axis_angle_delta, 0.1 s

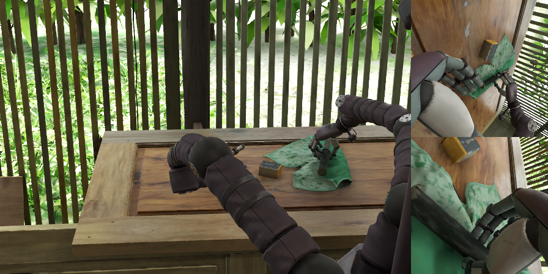R 611 -716 839, 13 -22 -97, 87 50 0, 27, tips 15 20 139, 21 62 141, 4 62 140, -12 58 136, -27 60 121. L 632 -240 1001, -23 -91 34, -33 40 86, 90, tips 15 11 140, 21 -94 140, 4 -94 140, -12 -95 136, -27 -98 120. Camera -350 907 1769, 64 -64 -42, -71 -71 0

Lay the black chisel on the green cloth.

right position: -0.1 0.0 -0.7; rotation: 0.81 0.59 0.00 0.5; gripper: 1.2; thumb: 0.0 2.5 -0.7; index: -0.1 -1.4 -0.5; middle: 0.0 -0.7 -0.3; ring: 0.0 -0.2 -0.1
left position: 0.0 0.0 0.0; gripper: 9.0; thumb: 0.0 0.0 0.0; index: 0.0 0.0 0.0; middle: 0.0 0.0 0.0; ring: 0.0 0.0 0.0
